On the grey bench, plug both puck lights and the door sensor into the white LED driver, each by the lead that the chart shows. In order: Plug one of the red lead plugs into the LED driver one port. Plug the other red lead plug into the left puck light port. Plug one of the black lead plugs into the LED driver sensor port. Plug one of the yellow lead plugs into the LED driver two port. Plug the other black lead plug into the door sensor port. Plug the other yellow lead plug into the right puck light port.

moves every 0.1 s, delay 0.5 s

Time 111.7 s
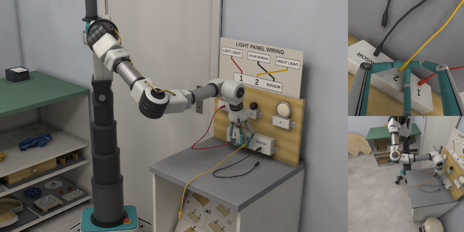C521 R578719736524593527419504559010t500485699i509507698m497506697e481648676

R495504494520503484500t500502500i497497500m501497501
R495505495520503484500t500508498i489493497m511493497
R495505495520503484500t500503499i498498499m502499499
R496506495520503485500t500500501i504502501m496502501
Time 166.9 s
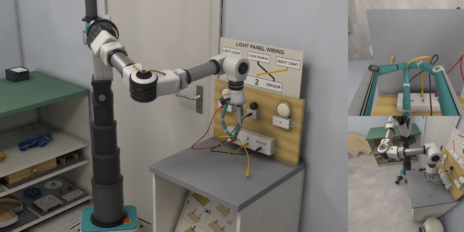C521 R559690687501600500472500596000t500498699i504505699m495505699e473626659

R472534488
R474536490
R476538491
R480539494
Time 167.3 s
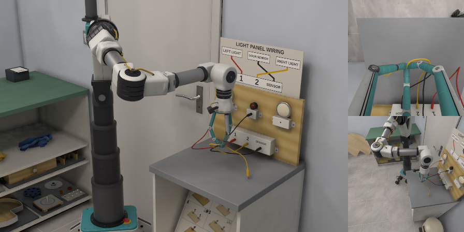C521 R548698685501600500472500596000t500498699i504505699m495505699e462623653

R483540496
R486537499
R490533500
R492527501
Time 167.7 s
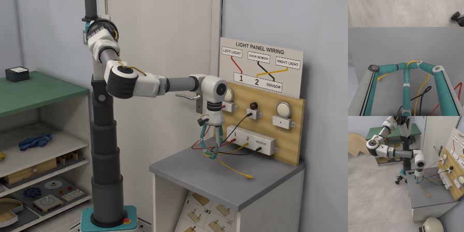C521 R539709681500600500472500596000t500498699i504505699m495505699e454619649

R495520501i483487492
R496512501t500508496i490491494m510492494
R498505501t500493499i503499498m497499498
Rt500483500i513504500m489505500
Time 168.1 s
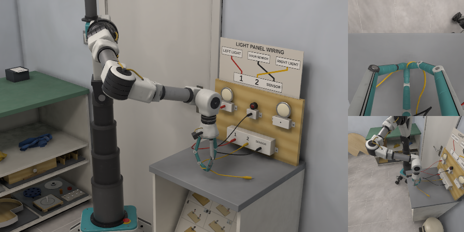C521 R534722680500600500472500596000t500498699i504505699m495505699e452620649

Rt500483501i515506501m487506501
Rt500488501i515507502
Rt500497500m496502501
Ri505502500
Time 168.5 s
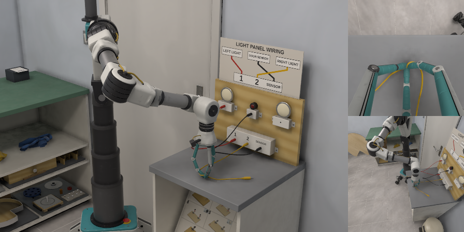C521 R532729680500600500472500596000t500497699i504505699m495505699e452622649

R499498501t500502500i500499500m501499500
R499494501500501500500t500505499i494496498m506496498
R499488501500502500500t500510497i486492496m513493495
R499480501500504500500t500514495i482489493m518490493
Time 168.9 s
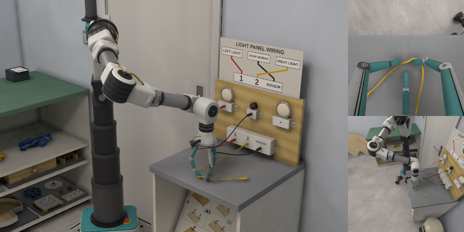C521 R532729679500600500472500596030t500478700i519511700m482510699e452623649

R500474501500505500500t500510497i488493496m511494496
R504468501500507500500t500503500i497498500m502499501
R508464501500508500500t500499502i501500502m498502503
R512464502500508500500i502501502m497502502
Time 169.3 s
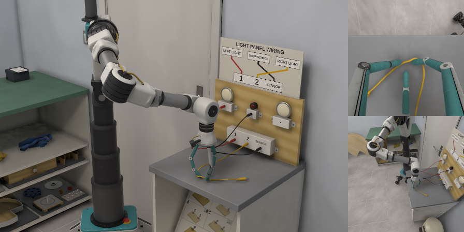C521 R532728680500600500472500596023t500482699i517510698m485508699e452623649

R514466502500508500500m498502502e507494501
R513471502500507500500i502501501m498501501
R511477502500506500500t500491501i508505502m490506502
R507484501t500491502
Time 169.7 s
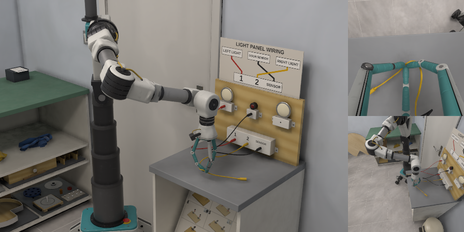C521 R533721679500600500478500598002t500490697i507504696m496502696e451619648

R503491501m492504501
hold
hold
Ri501500500
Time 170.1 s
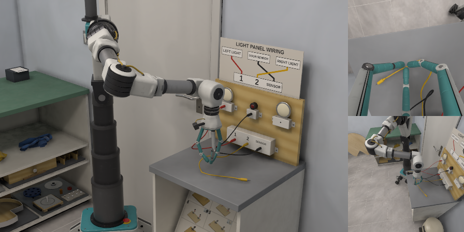C521 R538711680501600500486500599007t500490698i509505698m493504698e453617648

hold
hold
R508502500500502500500
R518506498500504500500
R531511496500507500500
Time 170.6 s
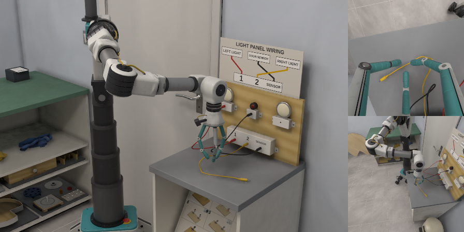C521 R539708680500600500489500599025t500481700i517510699m483509699e454617649

R541515495499509500500
R549520495499511500500
R552524496499512500500
R548526498499511500500
R540526500499510500500
R531523501
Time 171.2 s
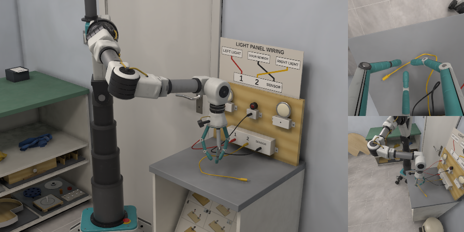C521 R544710679500600500492500600026t500481700i517510699m483509699e457621651

R522518502499504499500
R513511502
hold
hold
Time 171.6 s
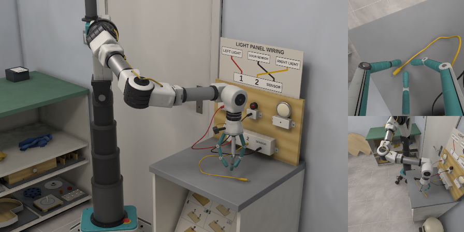C521 R560717677499600500504500600026t500481700i517510699m483509699e470633660

hold
R499499501
hold
hold
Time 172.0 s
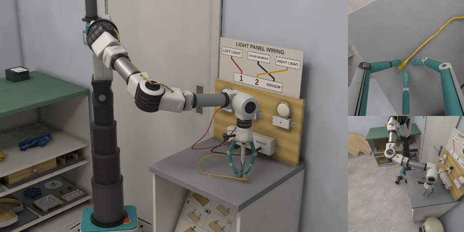C521 R569724677499600500510500599026t500481700i517510699m483509699e478638668

R499503501500499500500t500503499i498499499m502499499
R498507500500498500500t500509497i491495497m509495497
R498511501t500503499i498499499m503499499
R499511501501498500500t500507498i492495498m509495498
R499509502t500495502i504502502m496503502
R499507501t500497501i503502502m497502502
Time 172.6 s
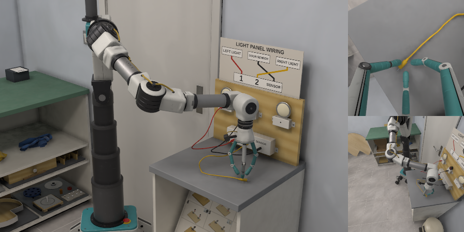C521 R570725677500600499511501599026t500481700i517510699m483509699e478639668

R498506501t500495502
R499506501
Rt500500501i499499500m501499500
Rt500506498i491495497m508495497
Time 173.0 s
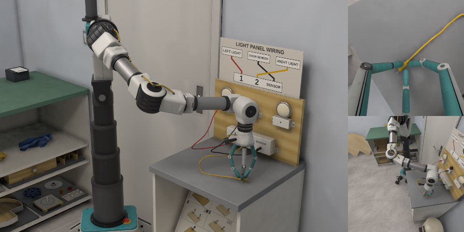C521 R569728677500600500508500600009t500489697i510505697m491505697e478640669

Rt500513496i483490494m516490494
Rt500517494i479488491m520488491
Ri486490493m515489493
Rt500517494i487489494m512489494
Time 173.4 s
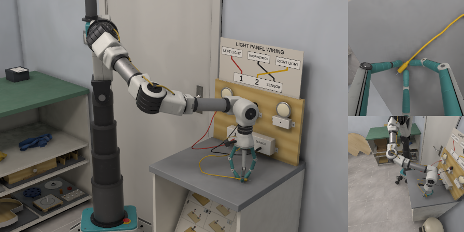C521 R570730677500600500508500600019t500484699i514508699m487508699e479640670

hold
Ri488489494m511488494
hold
hold
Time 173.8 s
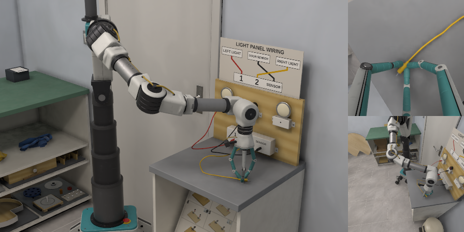C521 R570730677500600500508500600006t500487698i506505697m495505696e479641670

R498497502i488488494m510487495
R498491503
R499483502500498499500
R499474502500495499500t500515496i493489496m507488496
R502466504500490498500t500512496i496491497m503490497
R505462507501485498500t500514495
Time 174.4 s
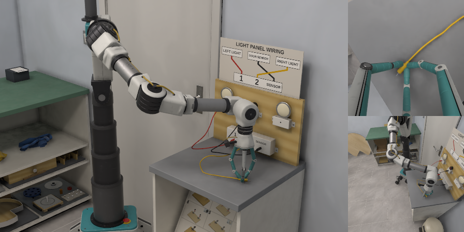C521 R570730677500600500508500600006t500487698i506505697m495505696e479641670

R510460511501480497500i496492497
R514460514501478497500t500515495m503490497
R518460518501476497500
R520461520501476497500
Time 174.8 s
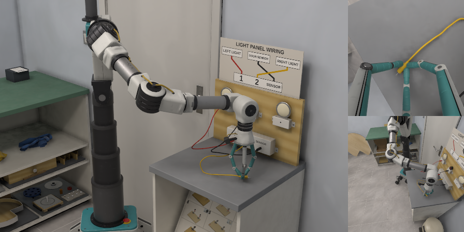C521 R570726677500600500505500600006t500486699i506504697m495504697e478639669

R522463522501476497500
R522464522501476497500t500515495i497491498m502489498
R523465522501476497500
R523465523501476496500
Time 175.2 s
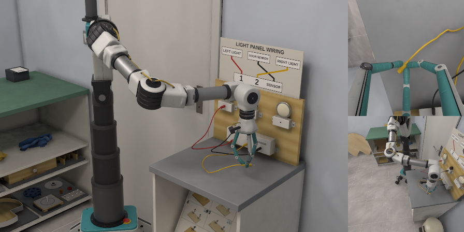C521 R573714680503600501484499599006t500486698i506504697m494504697e479635667

R524466523501476496500
R524468525501476496500
R525471526501476496500
R526474528501477497500
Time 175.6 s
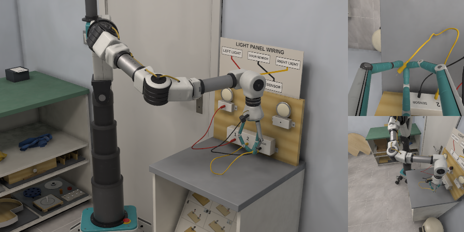C521 R581702687506600504459499591006t500486698i507504697m494504697e484632670

R525480527500479497500
R523485526500482497500
R519490522500487498500
R514492518
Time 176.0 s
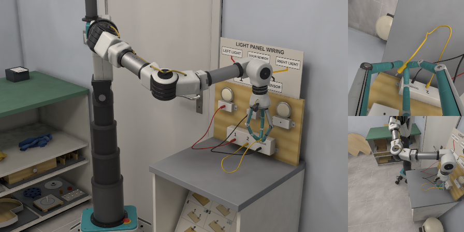C521 R589692694508599507436500577006t500486698i507504698m494504698e491629675

R508494512
R503497506
hold
R499498501
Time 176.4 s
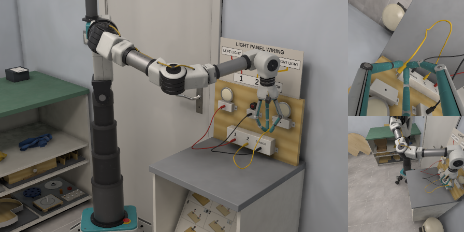C521 R598686702509599510420501560006t500486698i507504698m494504698e499626683

hold
hold
R502499505
R506499510
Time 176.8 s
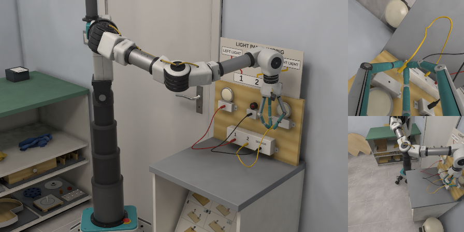C521 R601685706509599510418502557006t500486698i507504698m494504698e503625688

R509499513499500499500
R510499513
R508499511i498490497
R505499509
R504498508
R503498507
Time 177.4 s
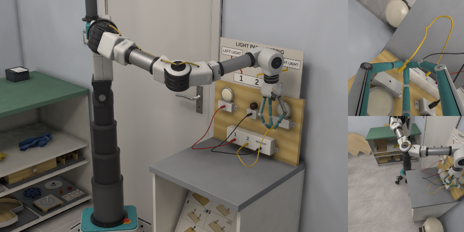C521 R602685707509599510418502557006t500486698i507504698m494504698e504625689

R502497505501500499500
R501497504502500498500
R500495503503500497500
R500494503504500496500
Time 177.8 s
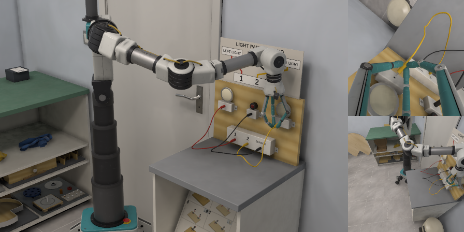C521 R606685710510599510418503557006t500486698i507504697m494504698e506624693

R501494504504500496500e497498493
R501495506504500497500t500516494i496490497m502489497
R502496507503500497500t500518494i493489496m504487496
R502496508t500519493i490488495m505486495
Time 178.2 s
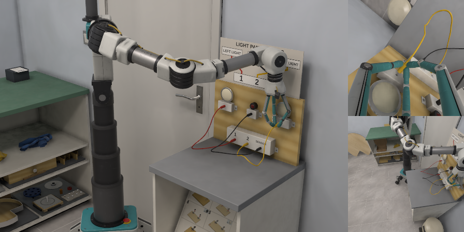C521 R607685712511599510418503557006t500486698i507504697m494504698e507624694

R502496508i489487494m506485495
Rm505485495
hold
hold
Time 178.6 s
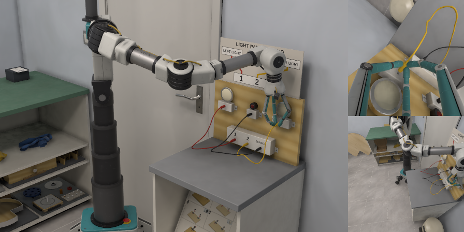C521 R607684712514598514418504557007t500486699i508503698m495504697e506624692

R498498503503500497500t500514495i492491496m505492497
R496498501506500495500t500505499i497497499m501496499
R495499499511501491500t500499500i501500500m499500500
R494499498516502489500t500499500i501500500m499501500
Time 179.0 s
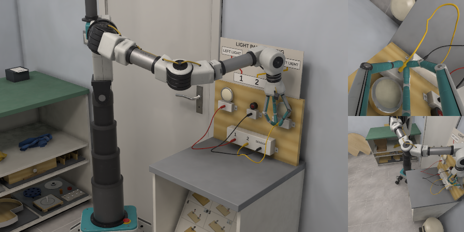C521 R608684713515598515418504558006t500486699i508503697m496504697e505624691

R494501496519502486500t500499500i502501500m498501500
R494502494520503485500t500498499m497501500
R494503493520503485500t500495500i505503500m493504501
R494503493520503485500t500494500i507504501m490505501
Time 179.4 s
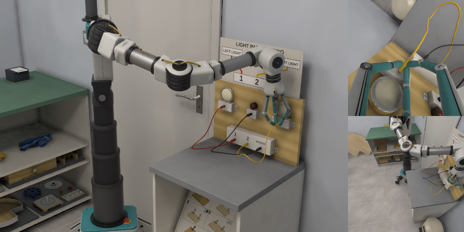C521 R608684713517597517419504558007t500485699i508503698m496504697e504625689

R494503493520502485500t500497501i506504501m491504502
R494503494520502485500t500502500i500502501m496501501
R494503494520503485500t500504501
R494504495520503485500t500500501i500501500m499500500
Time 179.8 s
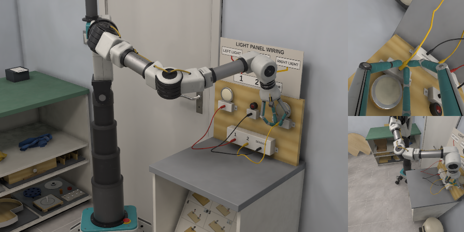C521 R608684713530589533420505560012t500483699i511505698m494505697e494630678

R495505495520503485500t500504499i495496499m506496499
R495505495520503484500t500502499i500499500m501500500
R496505496520503484500t500507498i494496498m506497498
R496505497519503485500t500500501i502501501m498501501
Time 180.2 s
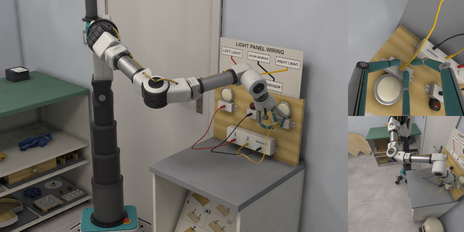C521 R607685712545574550423504564027t500479699i517509699m484509699e482636670

R497503498514502489500
R498501500508502494500
hold
hold
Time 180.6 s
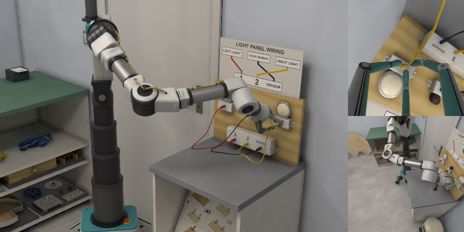C521 R607685711557553563425502567018t500483699i513507699m487507699e472642666

hold
hold
Rt500503499i497499499m503499499
R499499500t500508498i491495497m509495497
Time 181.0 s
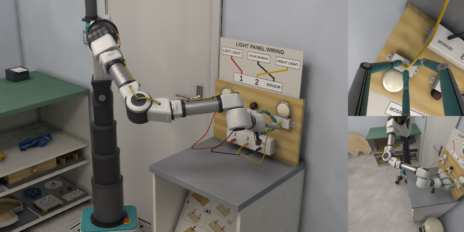C521 R607685710565533568428501569020t500483700i515508699m486508699e467650668

Rt500505500i496498500m504498500
Rt500503501i498499501m502499501
Rt500502501i499499501m497502501
Rt500505500i497498500
Rt500505500i496498500m498501500
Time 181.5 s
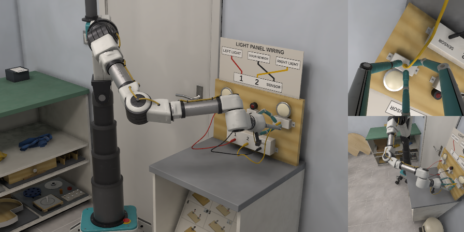C521 R607685710566532568428501569017t500485699i513508699m487508699e467650668

Rt500501500i499499500m501499500
Rt500505497i492495496m509495497
Rt500510495i486491493m514491494
Rt500512495i485491493m515491494
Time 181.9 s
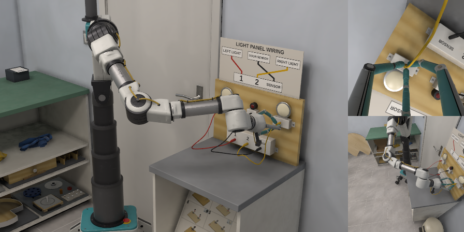C521 R607686710566532568428501569009t500490700i509505699m489507699e467650668

Rm515491494
R498497502
R498496503t500511496
R499496504
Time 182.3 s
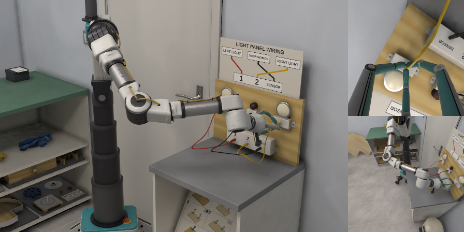C521 R607686710566532568428501569005t500493699i507504699m490506699e467650668

R500497505
hold
Rt500513495i483491492m516491493
Rt500515494i481489491m518489492
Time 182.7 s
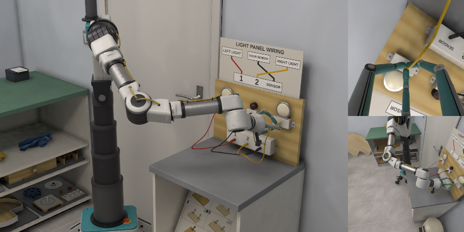C521 R607685710566532568428500569004t500493698i507504699m491505698e467650668

Rt500516494i479488490m520488491
hold
hold
hold
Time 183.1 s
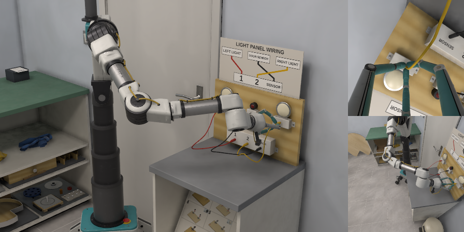C521 R607685710566532568428501569004t500493698i507504699m491505698e467650668

R500498502t500519492i476486487m523486489
R500499501t500522490i471483484m527483486
R500499500t500523490i470483484m528482486
hold
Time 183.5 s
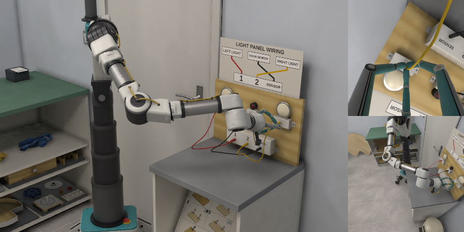C521 R607685710566532568428501569003t500494698i507504699m492506698e467650668

R502500503
R504500505
R505500508
R506501510
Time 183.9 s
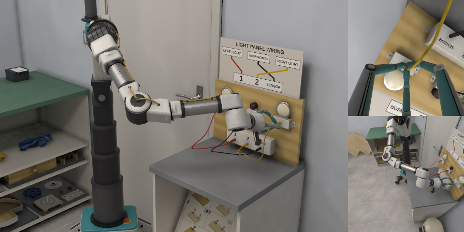C521 R607685710566532568428501569002t500495698i506504698m493506697e467650668

R507501512
R508501513
R509501514
R509501515e511500507
